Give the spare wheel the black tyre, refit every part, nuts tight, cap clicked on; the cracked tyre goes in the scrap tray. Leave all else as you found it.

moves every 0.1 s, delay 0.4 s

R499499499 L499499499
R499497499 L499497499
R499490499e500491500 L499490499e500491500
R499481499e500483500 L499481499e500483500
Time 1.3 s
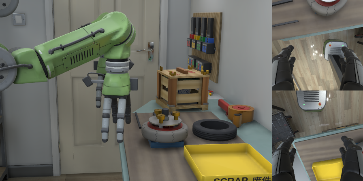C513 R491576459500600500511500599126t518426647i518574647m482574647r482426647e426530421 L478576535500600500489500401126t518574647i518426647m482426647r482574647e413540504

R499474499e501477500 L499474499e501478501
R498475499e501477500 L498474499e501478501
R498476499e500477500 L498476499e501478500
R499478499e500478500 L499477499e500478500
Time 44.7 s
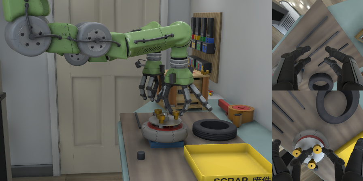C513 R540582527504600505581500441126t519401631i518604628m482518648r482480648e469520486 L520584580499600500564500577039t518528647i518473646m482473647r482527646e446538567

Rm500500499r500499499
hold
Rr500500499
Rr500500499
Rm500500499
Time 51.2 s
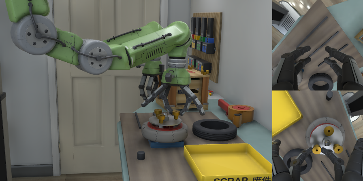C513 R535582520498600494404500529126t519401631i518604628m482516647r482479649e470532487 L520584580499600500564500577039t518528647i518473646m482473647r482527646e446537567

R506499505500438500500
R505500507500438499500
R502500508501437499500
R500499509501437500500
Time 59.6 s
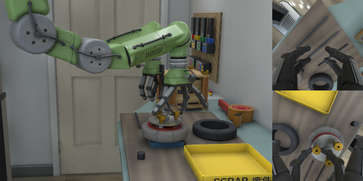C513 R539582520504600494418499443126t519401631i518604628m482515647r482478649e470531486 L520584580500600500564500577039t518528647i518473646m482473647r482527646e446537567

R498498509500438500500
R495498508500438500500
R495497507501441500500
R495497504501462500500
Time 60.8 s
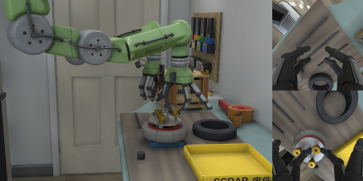C513 R540581527504600505581500441126t519401631i518604628m482513647r482476649e470525486 L520584580499600500564500577039t518528647i518473646m482473647r482527646e446537567

R489488473500532500500
R484496462500544500500
R481500456500551500500
R479500455500553500500
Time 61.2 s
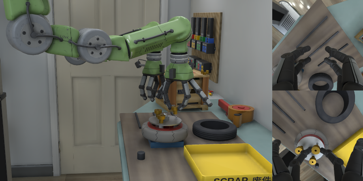C513 R540577526505600505578500437126t519401631i518604628m482513646r482476649e469524486 L520584580499600500564500577039t518528647i518473646m482473647r482527646e446537567

R477500455500554501500
R476501455499554501500
R475501456499553501500
R474501456499553501500
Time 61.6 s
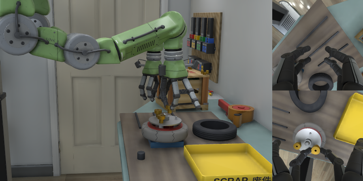C513 R534574513507600503533500405126t519401631i518604628m482512646r482475649e461528479 L520584580499600500564500577039t518528647i518473646m482473647r482527646e446537567

R472502457499553501500
R471505458499553501500
R472518461499550501500
R475532467499544501500
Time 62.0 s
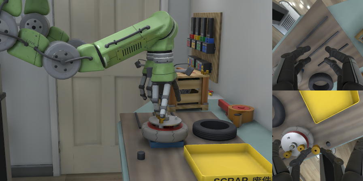C513 R524574494507600498458501409126t519401631i518604628m482512646r482475649e450533471 L520584580499600500564500577039t518528647i518473646m482473647r482527646e446537567

R483545478499530501500
R491549489500515500500
R496544496500505500500m500503500
R499533499m500505500
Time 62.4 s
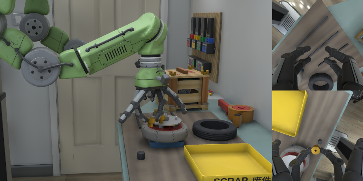C513 R513577477503600494408501462126t519401631i518604628m482512646r482475649e439537466 L520584580499600500564500577039t518528647i518473646m482473647r482527646e446537567

R499521500m500506500
R499513500
Rm500497499
Rm500491499r500504500
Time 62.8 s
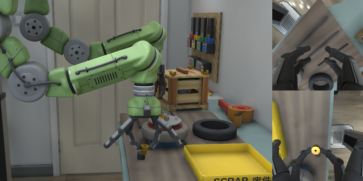C513 R508596471501600493401500490126t519401631i518604628m482513647r482476649e433547464 L520584580499600500564500577039t518528647i518473646m482473647r482527646e446537567

hold
hold
Rm500507500r500498500
R499500499m500508499r500497499
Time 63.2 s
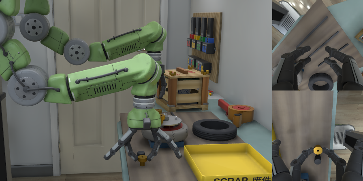C513 R508603471501600493401500490126t519401631i518604628m482520647r482481648e432549464 L520584580499600500564500577039t518528647i518473646m482473647r482527646e446537567

hold
Rm500505499r500498499
Rm500501500r500499499
Rr500499499
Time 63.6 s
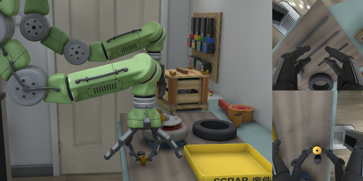C513 R508603471501600493401500490126t519401631i518604628m482518648r482479649e432549464 L520584580499600500564500577039t518528647i518473646m482473647r482527646e446537567

Rr500499499
hold
hold
R499494500
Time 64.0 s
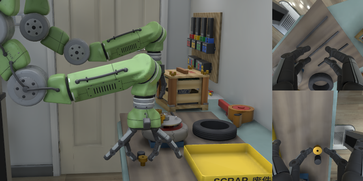C513 R508603471501600493401500490126t519401631i518604628m482525647r482476648e432549464 L520584580499600500564500577039t518528647i518473646m482473647r482527646e446537567

R499486501500501500500
R499472502500503500500
R499460505500508500500
R500456515500523500500
R500460526500539500500
R501473535500550500500
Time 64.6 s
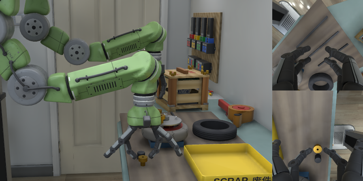C513 R508600471501600493400500490126t519401631i518604628m482524647r482476647e432548464 L520584580499600500564500577039t518528647i518473646m482473647r482527646e446537567

R502486539500555501500
R502494541500556501500
R503496542501556500500
R504496543501556500500
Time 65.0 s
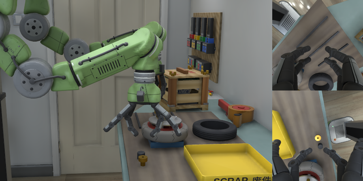C513 R508584477499600493402501521126t519401631i518604628m482524647r482476647e436543465 L520584580499600500564500577039t518528647i518473646m482473647r482527646e446537567

R505496543501556500500
R507496543501556500500
R509496543501557500500
R511496543501557500500
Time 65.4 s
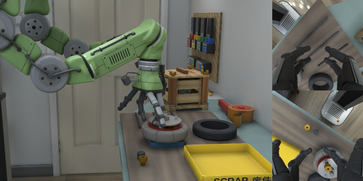C513 R510580494495600495446501584126t519401631i518604628m482524647r482476647e444541470 L520584580499600500564500577039t518528647i518473646m482473647r482527646e446537567

R512496543501557500500
R513496541501556499500
R513496538501553499500
R511499528501541499500
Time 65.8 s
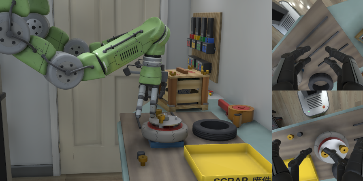C513 R513579512493600501524501597126t519401631i518604628m482524647r482476647e453540477 L520584580499600500564500577039t518528647i518473646m482473647r482527646e446537567

R507502518501528499500
R503502508501514499500
hold
Re498486497
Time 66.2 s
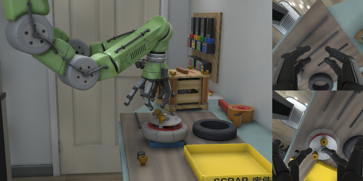C513 R519578530496600505586501551126t519401631i518604628m482524647r482476647e461543486 L520584580499600500564500577039t518528647i518473646m482473647r482527646e446537567

R499499498500500500500
hold
hold
hold
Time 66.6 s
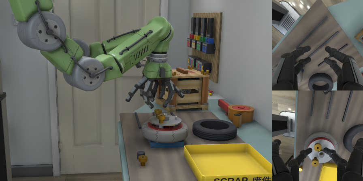C513 R521578535498600506596500527126t519401631i518604628m482524647r482476647e464544489 L520584580499600500564500577039t518528647i518473646m482473647r482527646e446537567

hold
hold
hold
hold
R499505499i500499500
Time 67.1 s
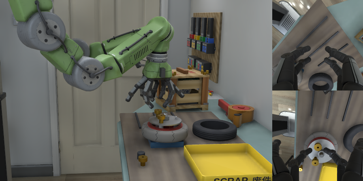C513 R521578535498600506596500527126t519401631i518604628m482524647r482476647e464544489 L520584580499600500564500577039t518528647i518473646m482473647r482527646e446537567

R500510499
R499510499
R499507499501500500500i500503497
hold
R499501499
hold
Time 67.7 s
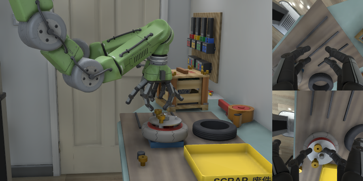C513 R521581535498600506596500527126t519401631i518600631m482524647r482476647e463545489 L520584580499600500564500577039t518528647i518473646m482473647r482527646e446537567

hold
Rm500492500r500509500
Rm500487500r500513500
hold
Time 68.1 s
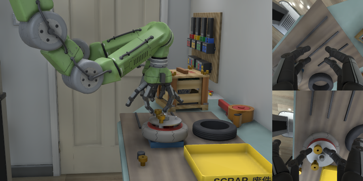C513 R521583535498600507596500527126t519401631i518600631m482524647r482476647e463546488 L520584580499600500564500577039t518528647i518473646m482473647r482527646e446537567

Rm500487499r500511498
Rm500483497r500516496
R499500499m500483496
Rm500483495
Rr500516495
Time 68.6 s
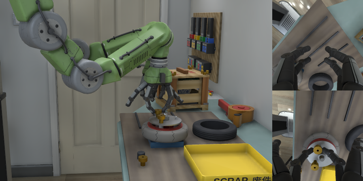C513 R521583535498600507596500527126t519401631i518601631m482519648r482481649e463546488 L520584580499600500564500577039t518528647i518473646m482473647r482527646e446537567

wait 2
R495501497500475500500
R492501495500451500500
R492501493500438500500
R493501492500437500500
R495500491500437500500
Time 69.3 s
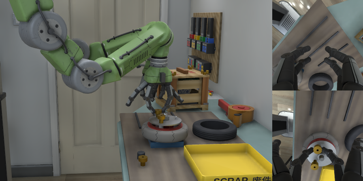C513 R521582535498600507596500527126t519401631i518601631m482518650r482481649e463546488 L520584580499600500564500577039t518528647i518473646m482473647r482527646e446537567

R497500490500437501500
R499501490500437501500
R500501490500437500500
R502500490500437499500
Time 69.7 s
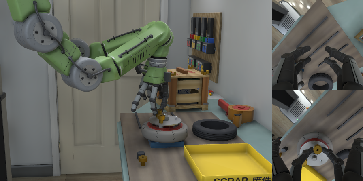C513 R519583533495600504549500587126t519401631i518601631m482518650r482482649e462544488 L520584580499600500564500577039t518528647i518473646m482473647r482527646e446537567

R504500491500437499500
R506501493499437500500
R507501495499438500500
R507500497500438500500
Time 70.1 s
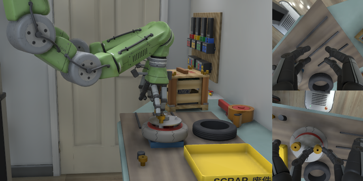C513 R518582529493600498463499593126t519401631i518601631m482518650r482482649e462540487 L520584580499600500564500577039t518528647i518473646m482473647r482527646e446537567

R508500498500437500500
R508501500500437499500
R507500502500438499500
R506500504500438499500
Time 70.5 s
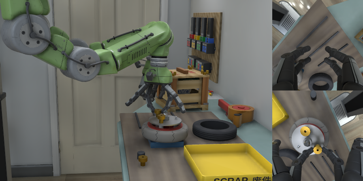C513 R521582527498600493404500529126t519401631i518601631m482518650r482482649e461537487 L520584580499600500564500577039t518528647i518473646m482473647r482527646e446537567

R505500506500438500500
R503500507500437500500
R501500507501437499500
R499500508501437499500
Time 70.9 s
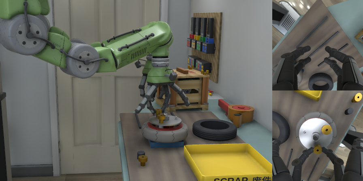C513 R525582527504600494418500443126t519401631i518601631m482518650r482482649e461534486 L520584580499600500564500577039t518528647i518473646m482473647r482527646e446537567

R497500507500438500500
R495500507500438500500
R494500506501442500500
R495500503501462500500
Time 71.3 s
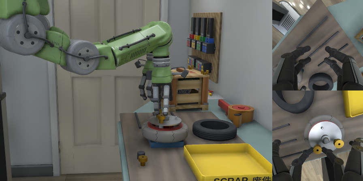C513 R526582530507600499493500400126t519401631i518601631m482517650r482482649e460532486 L520584580499600500564500577039t518528647i518473646m482473647r482527646e446537567

hold
hold
R499500499500500500500
hold
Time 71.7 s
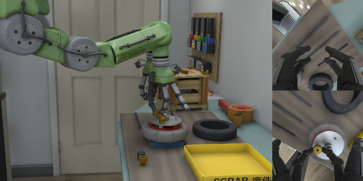C513 R525582534505600505572500431126t519401631i518601631m482517650r482482649e460529486 L520584580499600500564500577039t518528647i518473646m482473647r482527646e446537567

hold
Rm500506500r500495500
Rm500511500r500492500
Rm500514500r500490500
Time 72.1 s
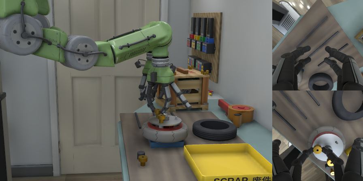C513 R525582534504600505581500441126t519401631i518601631m482517650r482481649e460529486 L520584580499600500564500577039t518528647i518473646m482473647r482527646e446537567

Rm500509499r500495499
Rm500508500r500501500
Rm500505501r500504500
R500500498m500502502r500504500
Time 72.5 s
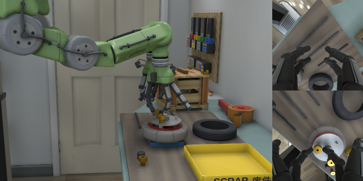C513 R525583534504600505581500441126t519401631i518601631m482522649r482477649e460529486 L520584580499600500564500577039t518528647i518473646m482473647r482527646e446537567

Rm500499503
Rm500496503
Rm500496502
hold
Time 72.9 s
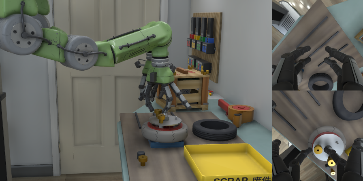C513 R525582534504600505581500441126t519401631i518601631m482525648r482476649e460529486 L520584580499600500564500577039t518528647i518473646m482473647r482527646e446537567

Rm500499498
R499499499500504500500i500505495m500506498
R501497497500525500500e500492500 Le501501500
R504495494500548500500m500504499
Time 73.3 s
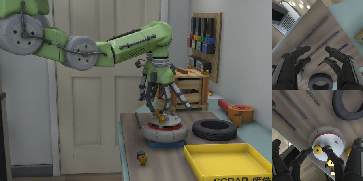C513 R525583534504600505581500441126t519401631i518601631m482521651r482477649e460529486 L520584580499600500564500577039t518528647i518473646m482473647r482527646e446537567

R504496491500560500500m500504499
R502499491500562499500i500503497m500503499
R500499491500563499500m500502499
R498499491500563500500m500500499r500499499
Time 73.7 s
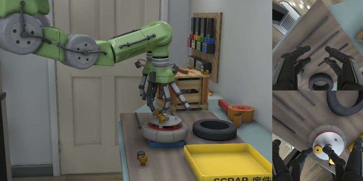C513 R525582534505600504565500424126t519401631i518603629m482523649r482477649e460528486 L520584580500600500564500577039t518528647i518473646m482473647r482527646e446537567

R496499491500563500500i500502498r500499498
R494500492500562500500
R493500493500562500500r500499499
R492499494500562500500i500501499
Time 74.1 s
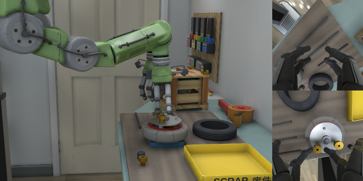C513 R527581530507600499482500402126t519401631i518604628m482525648r482477649e460530486 L520584580499600500564500577039t518528647i518473646m482473647r482527646e446537567

R491499496499562501500
R490500499500563501500
R491500501500563500500
R491500502500562500500
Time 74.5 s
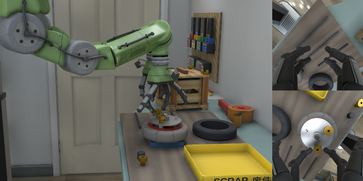C513 R524581527504600494412501453126t519401631i518604628m482525647r482476647e460532486 L520584580499600500564500577039t518528647i518473646m482473647r482527646e446537567

R492499504500562501500
R493499505500562501500
R494499507500562500500e503505502
R496499507500562500500e502502501
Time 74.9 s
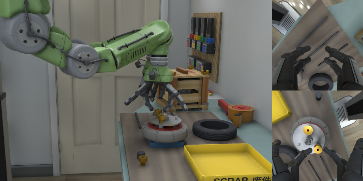C513 R521582527498600494408500540126t519401631i518604628m482525647r482476647e461535486 L520584580499600500564500577039t518528647i518473646m482473647r482527646e446537567

R498499508500563500500r500499500e502503501
R500500508500563501500
R502500508500563501500
R504499506500562500500
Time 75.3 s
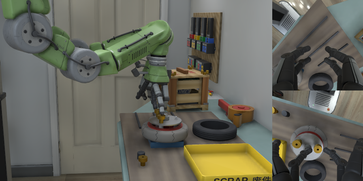C513 R518581530494600498473500596126t519401631i518604628m482525647r482476647e461538487 L520584580499600500564500577039t518528647i518473646m482473647r482527646e446537567

R505501505500562500500
R505502504500558500500
R504501501500537499500
R501500500500515499500
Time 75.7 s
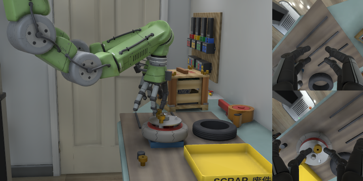C513 R519582533494600504559501581126t519401631i518604628m482525647r482475647e462541488 L520584580500600500564500577039t518528647i518473646m482473647r482527646e446538567

hold
hold
Rm500492500r500508500
Rm500490500r500509500
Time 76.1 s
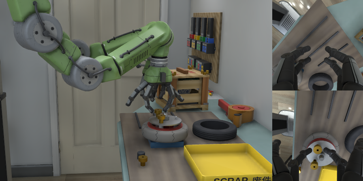C513 R521582535498600506596500528126t519401631i518604628m482525647r482475647e463544488 L520584580499600500564500577039t518528647i518473646m482473647r482527646e446538567

Rr500509500
Rm500494499r500507499
Rm500491498r500511498
Rm500488496r500514496
Rm500486495r500515495
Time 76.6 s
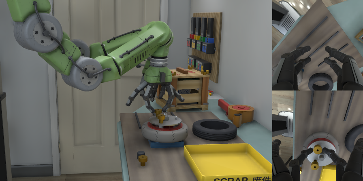C513 R521582535498600506596500527126t519401631i518604628m482519647r482480647e463544488 L520584580499600500564500577039t518528647i518473646m482473647r482527646e446538567

Rm500485495
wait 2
R496499497501475500500
R493499495501450500500
R492500493500438500500
R493500492500438500500
R495500491500437500500
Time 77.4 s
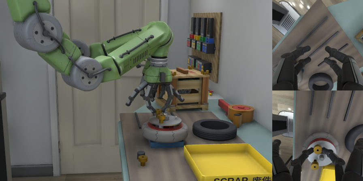C513 R521582535498600506596500530126t519401631i518604628m482518648r482482648e463544488 L520584580499600500564500577039t518528647i518473646m482473647r482527646e446538567

R497500490500437500500
R499500490500437500500
R501500490500438500500
R503499491500438500500
